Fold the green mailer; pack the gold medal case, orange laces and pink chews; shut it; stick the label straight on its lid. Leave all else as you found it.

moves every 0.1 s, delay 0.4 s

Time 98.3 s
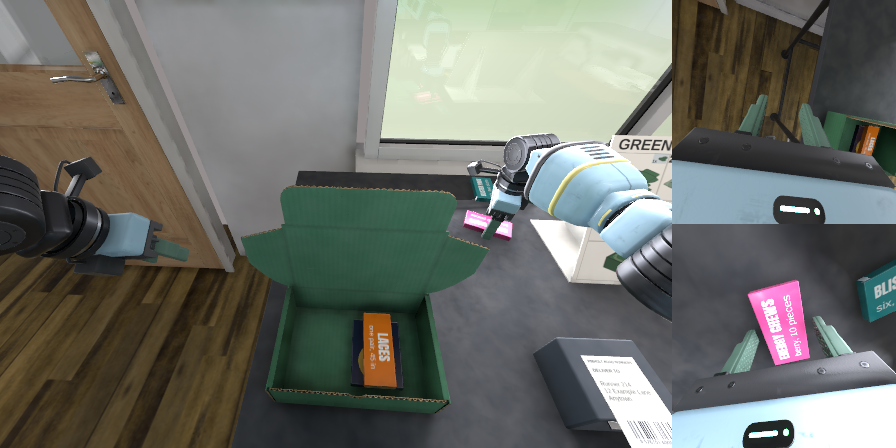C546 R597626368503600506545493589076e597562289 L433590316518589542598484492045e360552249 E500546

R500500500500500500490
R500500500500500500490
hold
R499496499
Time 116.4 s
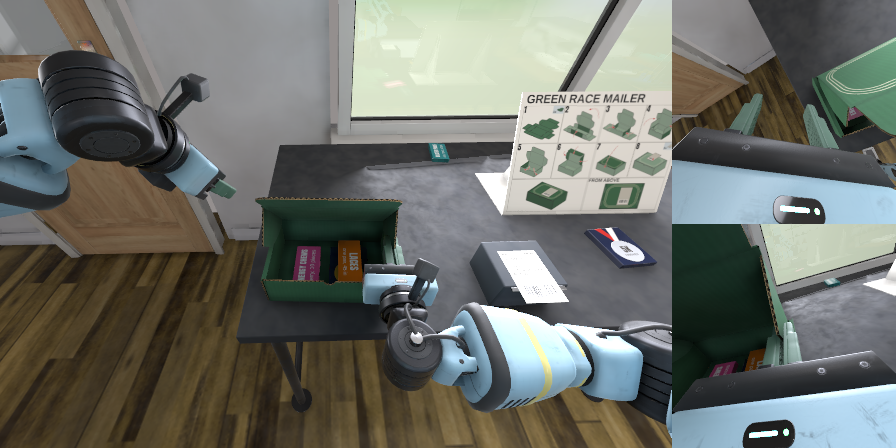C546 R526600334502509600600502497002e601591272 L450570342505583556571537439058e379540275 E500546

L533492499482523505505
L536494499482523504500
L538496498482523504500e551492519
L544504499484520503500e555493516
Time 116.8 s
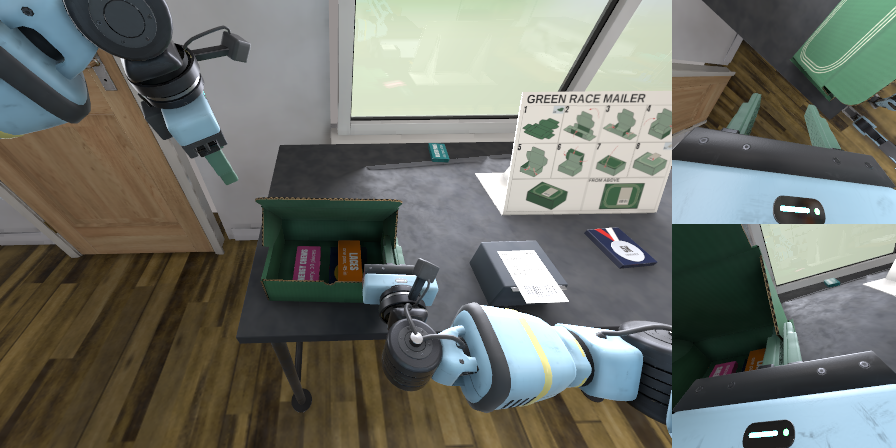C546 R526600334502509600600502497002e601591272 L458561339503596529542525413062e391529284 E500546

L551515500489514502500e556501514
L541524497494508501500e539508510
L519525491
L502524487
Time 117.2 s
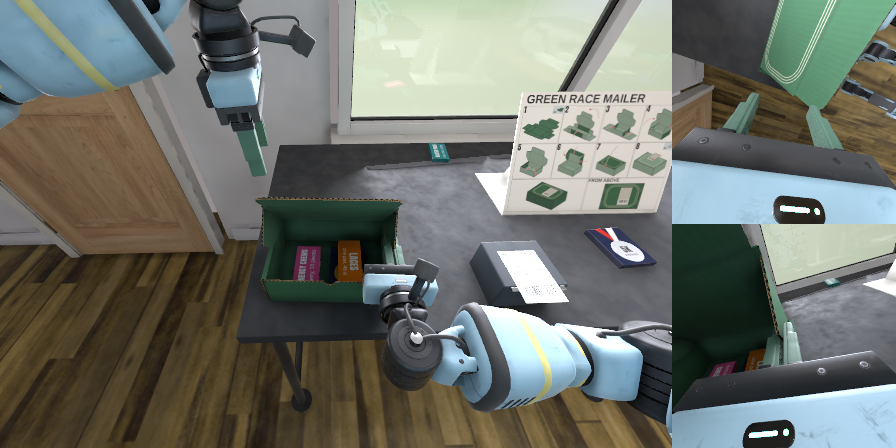C546 R526600334502509600600502497002e601591272 L471558339502600504513504401067e411526293 E500546

L498523485
L500524486
L500528489
L500530496
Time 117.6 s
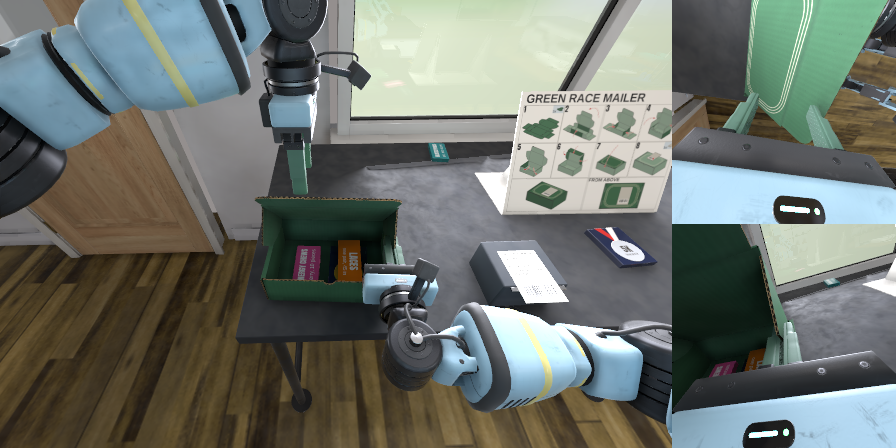C546 R525600334502509600600502497002e600591272 L487566337500600492499492400067e425528296 E500546

L500530503501500500485
L500526507
L500519509e502505501
L500513506
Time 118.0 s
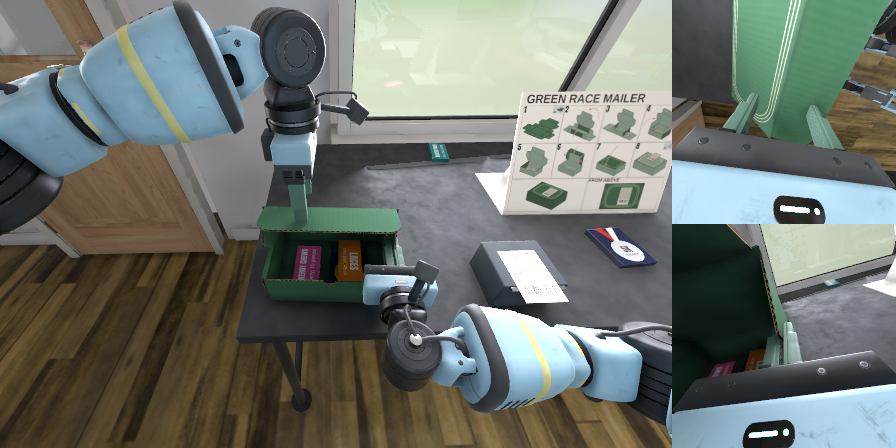C546 R526600334503508600600502497002e601591272 L486576331500600492499492400068e421534297 E500546

hold
hold
L499506501
hold
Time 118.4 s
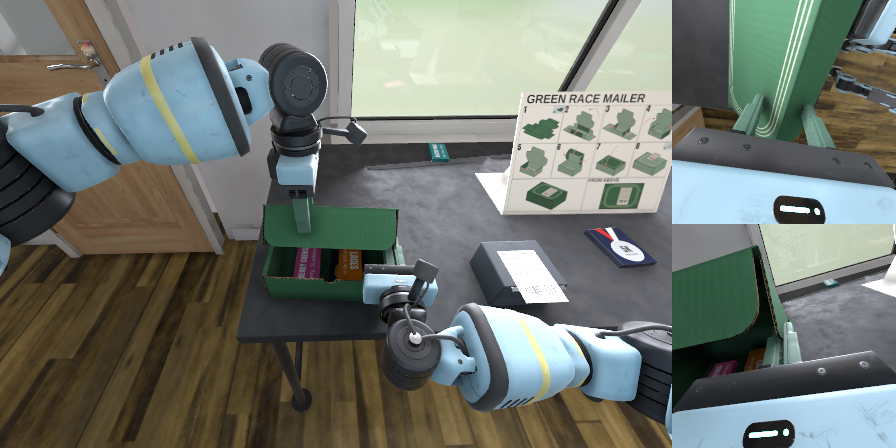C546 R526600334503509600600502497002e601591273 L487585333500600493498493400054e421538297 E500546

hold
R499499499500499501520
hold
hold
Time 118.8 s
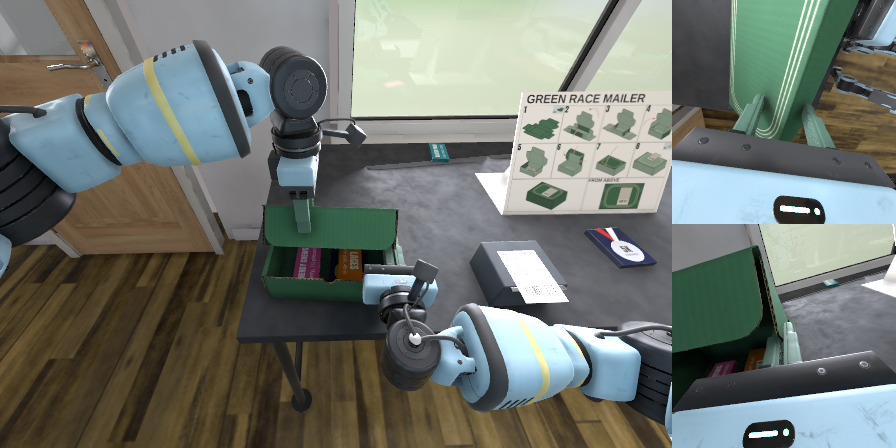C546 R526600334503509600600502497002e601591272 L487586333500600493498493400053e421538297 E500546

hold
hold
R499500493499501500500
R498499481499502500500
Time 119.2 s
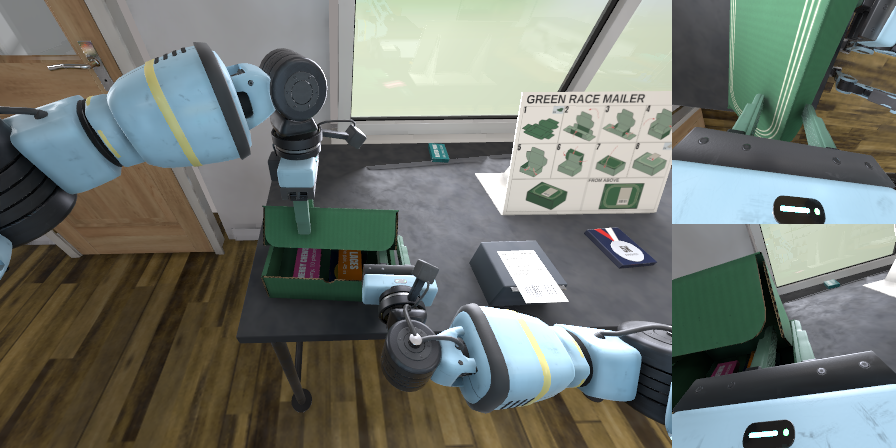C546 R525599334503508600600502497023e601591273 L487586333500600493498493400054e421538297 E500546

R497498473500503500500
R498498472500504500505e491510498
R513497482496503498500e507498497
R535495497490499495500e535480491 L500503501500499500497
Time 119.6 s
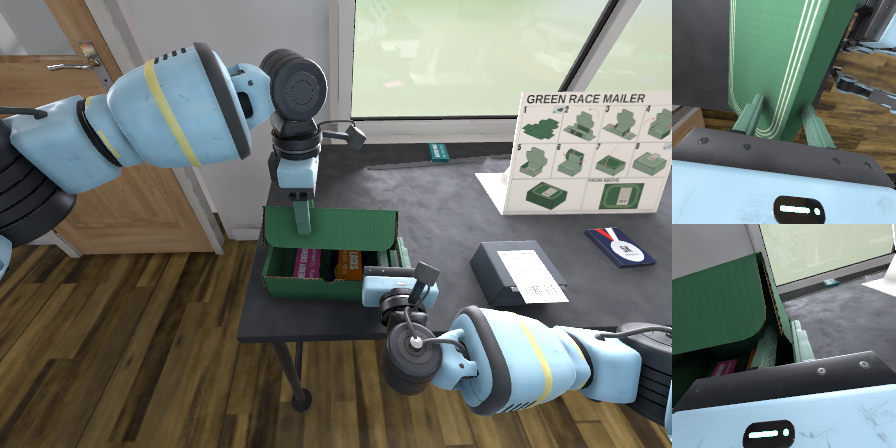C546 R525599332503509600600503497022e601591272 L487586333500600493498493400054e421538297 E500546

R550492510487497494503e553466486 L500506499504499500500
R553491517487497494500e553460483 L499511496509499500497
R549490522489498494500e545460482 L499515494513499500500
R546489527490498494500e538461481 L498516493514499499496
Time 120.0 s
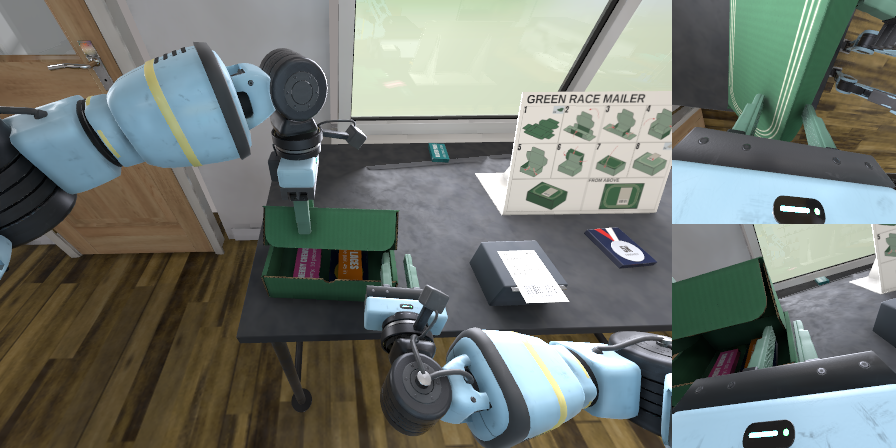C546 R529598322507513599600500493027e600594271 L487586333500600493498493400054e421538297 E500546

R534492523493499496500e525471486 L498516494514500499500
R515497510497499498500e510487494 L498516495513499500500
R503500502499500499500e502497499 L499512496510499500500
Re500501500 L499507498
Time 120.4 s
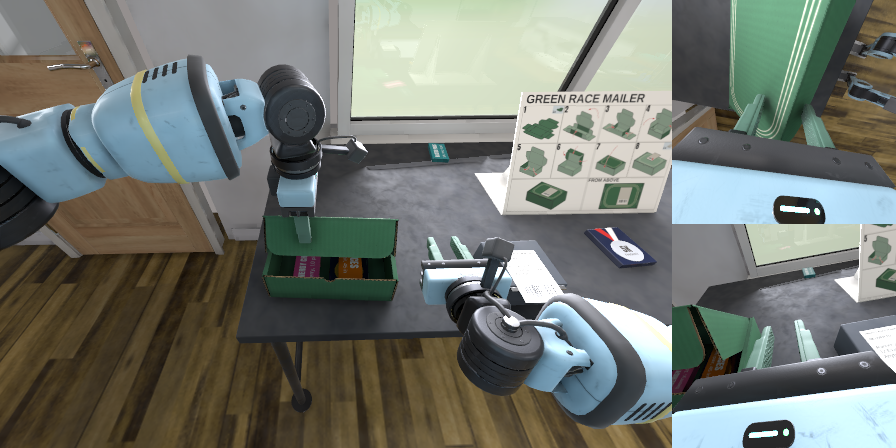C546 R550594329505530595599490498030e621579264 L487590331500600508499508400051e417539296 E500546

R499499501
hold
hold
hold
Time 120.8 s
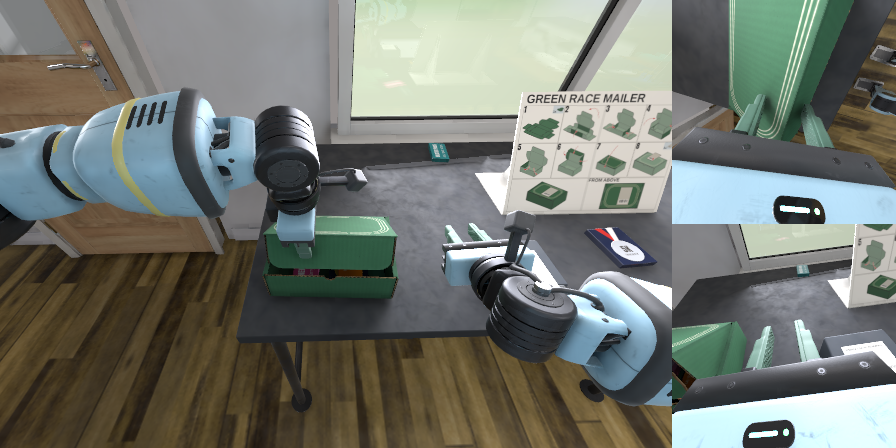C546 R556593333505534594599487499030e628571260 L486595328501597524499524403050e412540295 E500546

hold
R499501501
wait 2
L499503501501499500495
L499507500506499500500
L499512499510500499494
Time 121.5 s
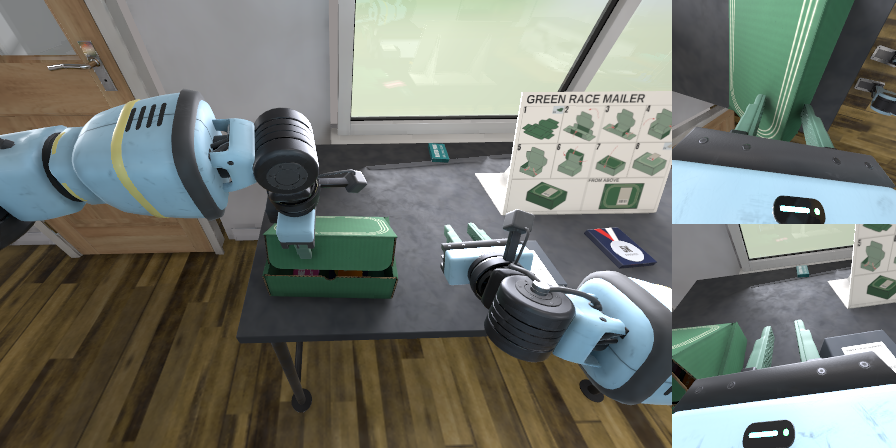C546 R556593334505534594599487499030e627571260 L486595328501597524499524403050e411540295 E500546

L499515498513500499500
L499516497513499500500
L499517498513499500500
L499515498511499500508
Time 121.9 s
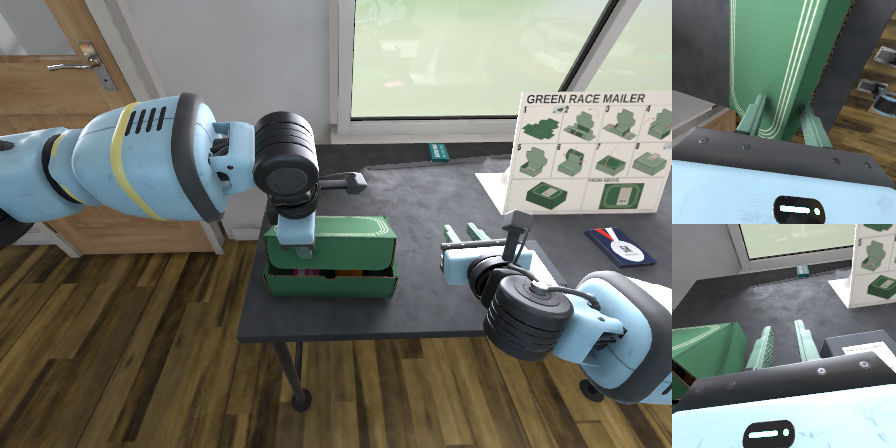C546 R556593334505534594599487499030e627571260 L486596328501596528499528404048e411540295 E500546

L499509495498500500500
L500502493483501500512
L501498492476501501500
L501496492475501501510
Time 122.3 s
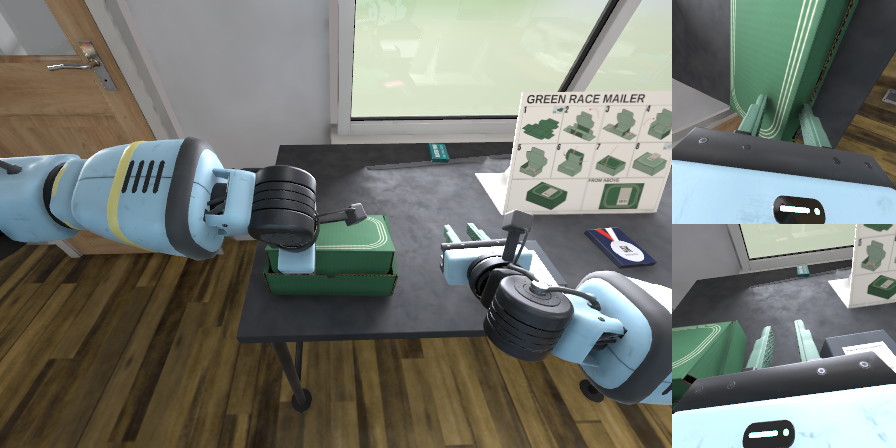C546 R556593334505534594599487499030e627571260 L486602327502589545499545411046e409544294 E500546

L501497492475501501500
L501498493477501501510e510500503
L501508492485501501500
L500518493495500500500
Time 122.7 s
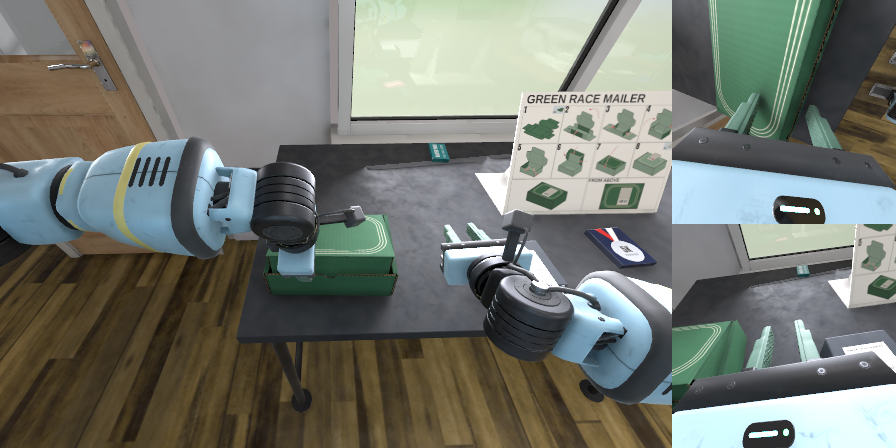C546 R556593334505534594599487499030e627571260 L486604324501595531498531405065e410545295 E500546

L500521494
L499516497
L500509499
L499500501500500500489
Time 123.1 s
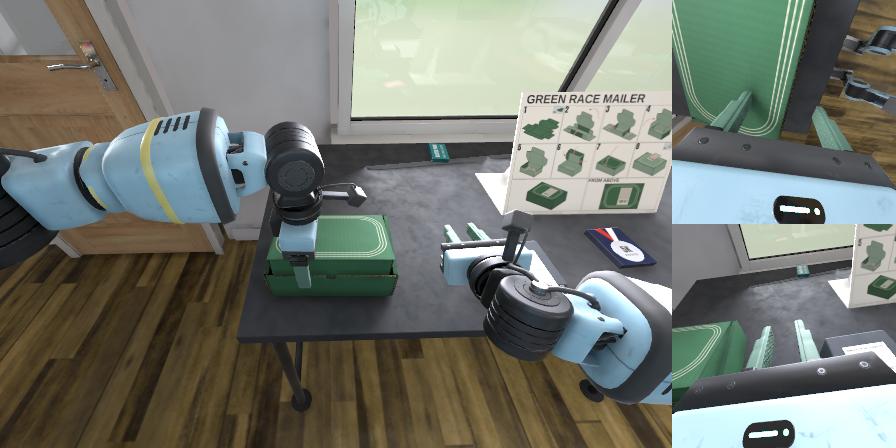C546 R556593334505534594599487499030e627571260 L487603321500600501497501400085e414545296 E500546

L494481508
L488463518500500500467
L482465531
L476478541499500500469e499487500
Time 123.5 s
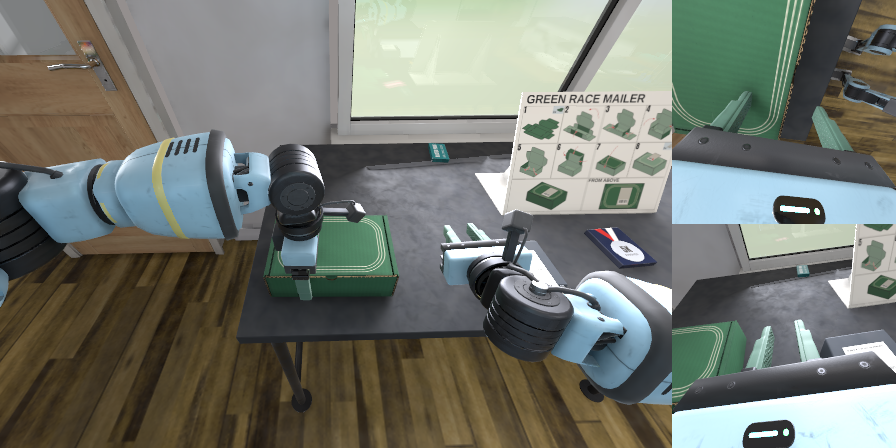C546 R556593334505534594599487499030e627571260 L487609320500600500497500400085e413549296 E500546

L472486546e500490500
L474487543
L484492526
L494497509
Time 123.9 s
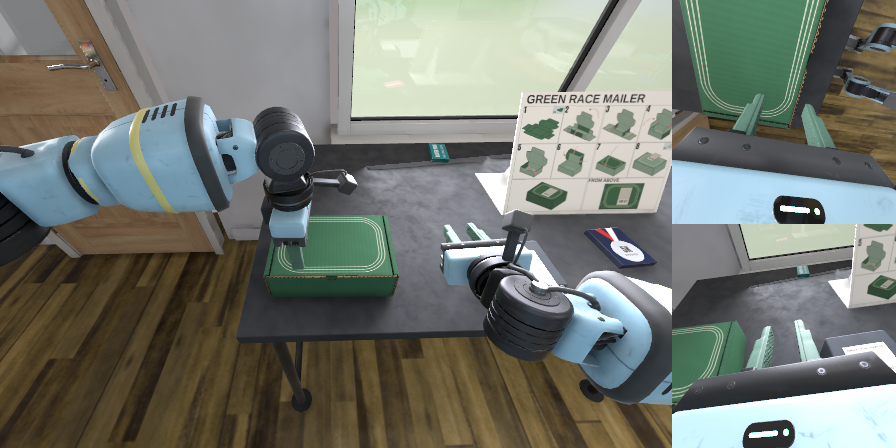C546 R556593334505534594599487499030e627571260 L482598327500600501497501400052e412544295 E500546

hold
hold
hold
hold
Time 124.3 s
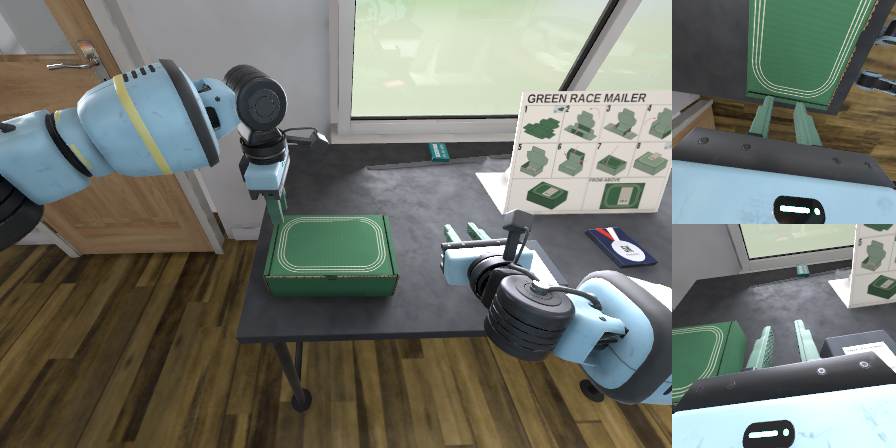C546 R556592333505534594599487499030e627571260 L472593343501600499497499400030e412540295 E500546

L501501500
hold
hold
hold
B499500495
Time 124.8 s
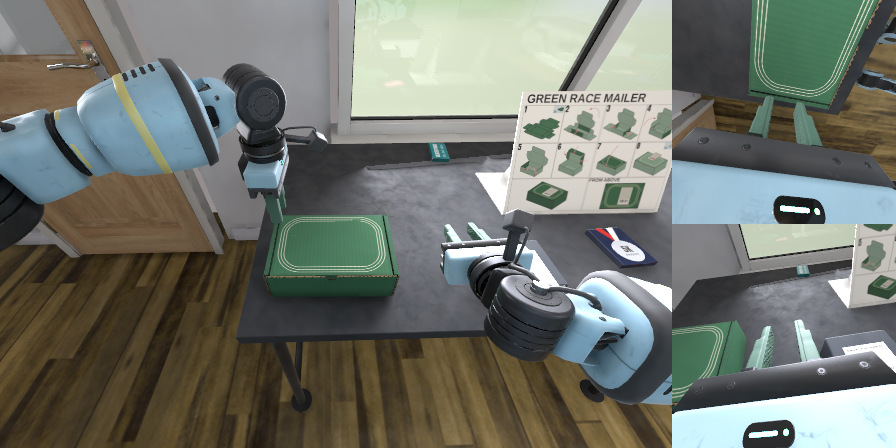C546 R556592333505534594599487499030e627571260 L472592344500600500497500400030e412540295 E500546

B493501482
B485503464
B478504449
B475505440
B474505438
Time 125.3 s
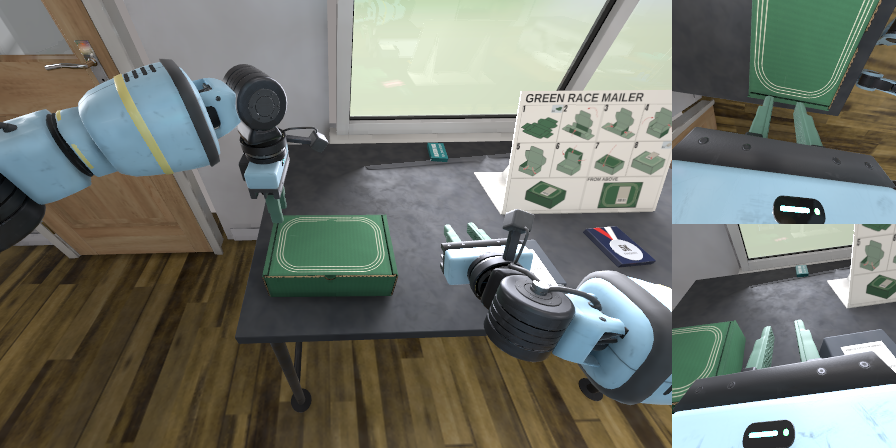C546 R556592333505534594599487499030e627571261 L472593344500600500497500400030e412540295 E500546

B477504443
B482503456
B489502473
hold
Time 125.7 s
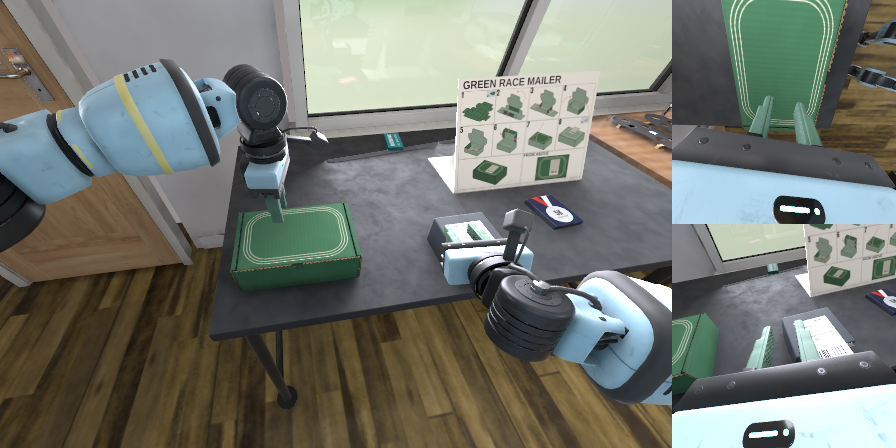C546 R556592333505534594599487499030e626571265 L472593344500600500497500400030e410540295 E500546

hold
L500501502
hold
hold
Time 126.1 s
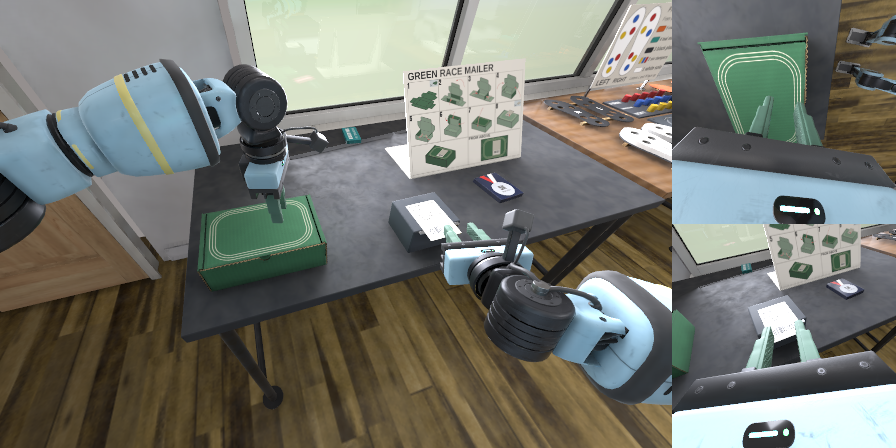C546 R556592334505534594599487499030e627571261 L472592344500600500497500400030e412540296 E500546

hold
hold
R502500500500492488500 L485499505500497500495
R505500499501484475500 L471498509500494500490
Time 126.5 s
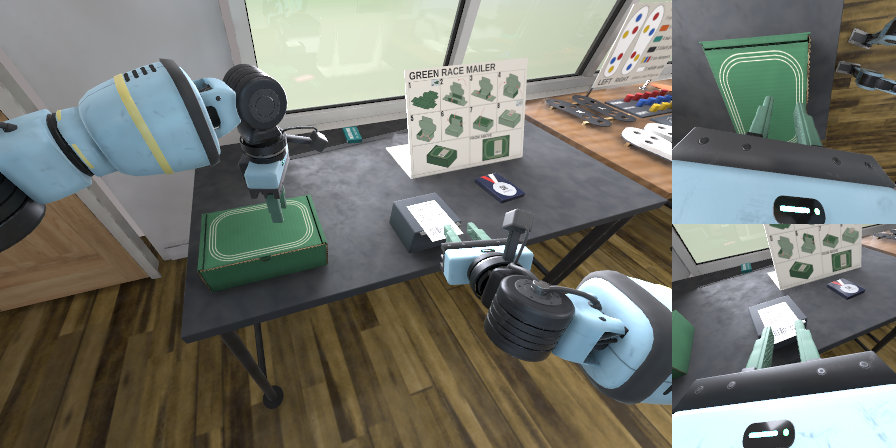C546 R556592333505534594599487499030e627571260 L472593344500600500497500400030e412540295 E500546

R506499499501480469500 L464498512500493500500
R505500499500480470500 L465499512500494500495
R506500499500480470500e513479486 L465499512500493500500
R506500499501480470500e513478486 L465498511500493500485
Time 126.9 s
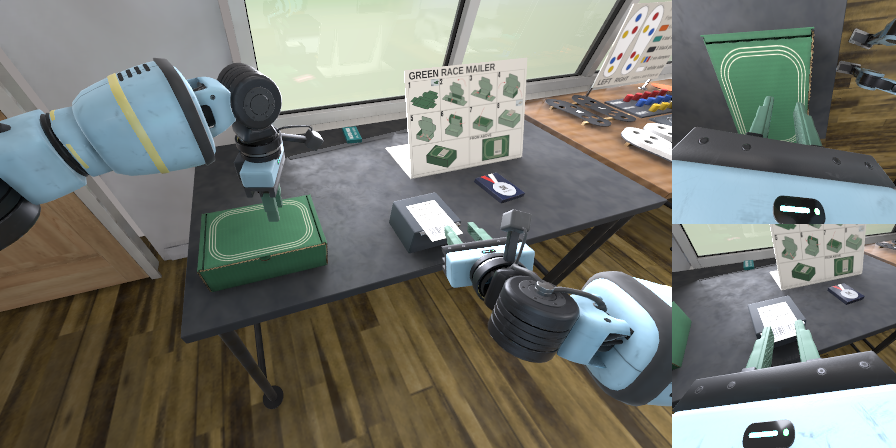C546 R557592333502533594597475507030e628570259 L468592345500600500500500400022e411540295 E500546

R506499499501480470500 L465498511500493500500
R506500499501481470500 L466498511500493501500e489496494
R506500500501481470500 L466499511500493501500
R505500500500480470500 L465498512500494500500
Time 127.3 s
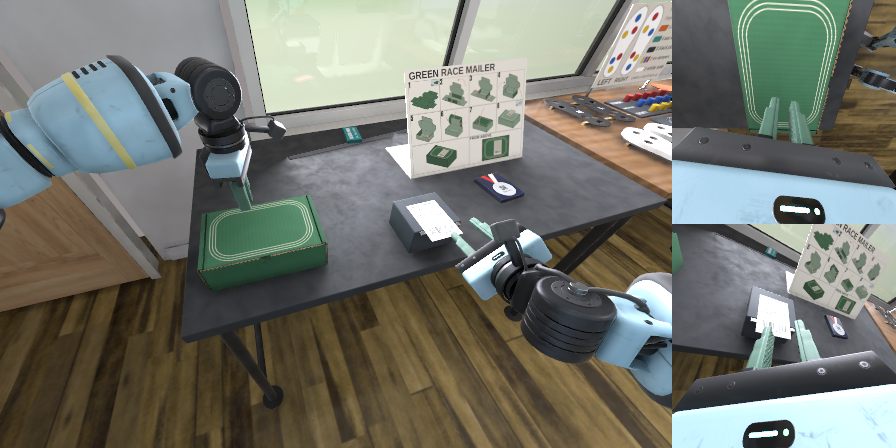C546 R559592333489534593570436532030e634562253 L453592350501600500510500401008e404541292 E500546

R505500499500480470500 L465499511500494500500
R505499499501482472500 L468498510500494500500
R503499499501488482500 L480499506500496500500
L493499503
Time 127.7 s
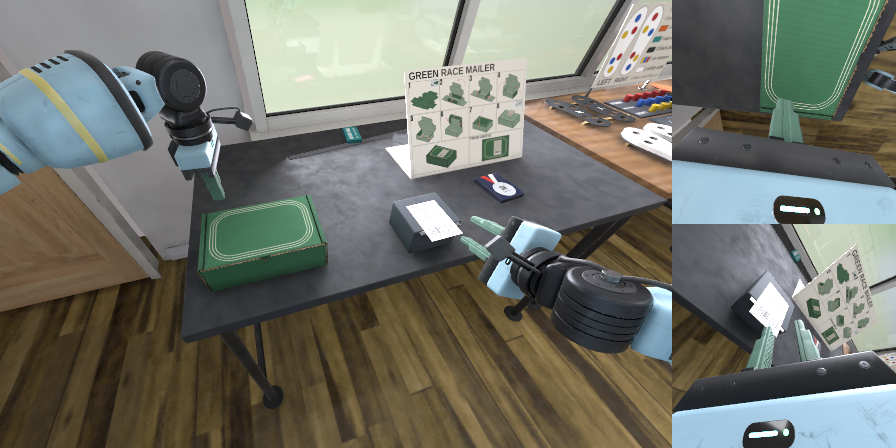C546 R561592333479540589524414544030e638555248 L439591355500600500520500402000e399540290 E500546

L500500501
hold
hold
hold
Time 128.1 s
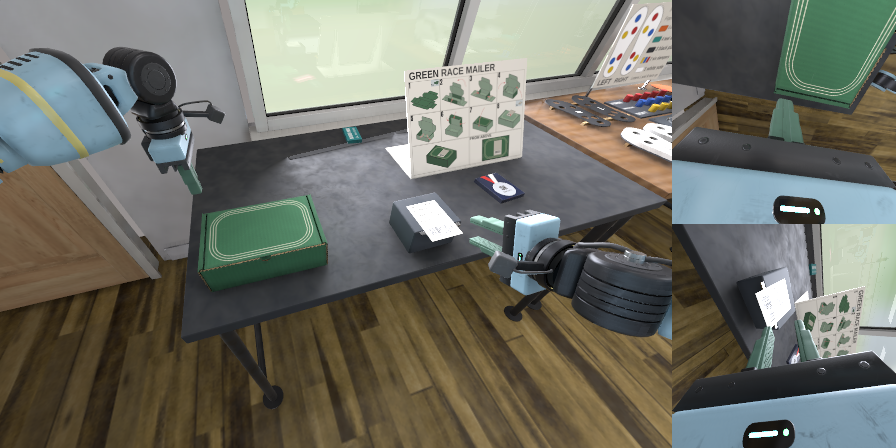C546 R563592332474547585486412544030e640550245 L428590359501600500527499404000e396540288 E500546

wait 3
R499512501506500502500
R498523502513500504500e498526497
R497530503515499505500e496536496
R496530507515499504500e493535501
